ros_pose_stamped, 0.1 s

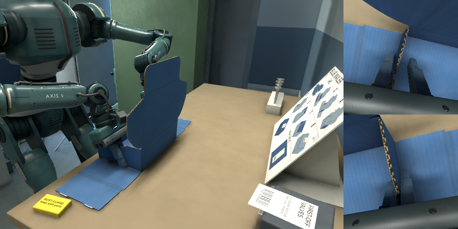R 477 -134 818, 40 2 -92, 2 -100 -1, 3. L 481 93 866, 34 1 -94, 2 -100 0, 26. Base. Camera 856 -584 1210, -41 82 -39, 89 46 2
right_pose: {position: {x: 0.4771, y: -0.1340, z: 0.8179}, orientation: {x: -0.979, y: -0.008, z: -0.204, w: 0.006}}
right_gripper: {position: 0.0027}
left_pose: {position: {x: 0.4810, y: 0.0929, z: 0.8660}, orientation: {x: -0.985, y: -0.009, z: -0.172, w: 0.003}}
left_gripper: {position: 0.0256}
base: {forward: 0.0000, left: 0.0000, turn_left: 0.000}

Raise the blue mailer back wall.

right_pose: {position: {x: 0.4778, y: -0.1360, z: 0.7998}, orientation: {x: -0.978, y: -0.008, z: -0.209, w: 0.007}}
right_gripper: {position: 0.0000}
left_pose: {position: {x: 0.4794, y: 0.0931, z: 0.8986}, orientation: {x: -0.994, y: -0.011, z: -0.109, w: 0.002}}
base: {forward: 0.0000, left: 0.0001, turn_left: 0.000}
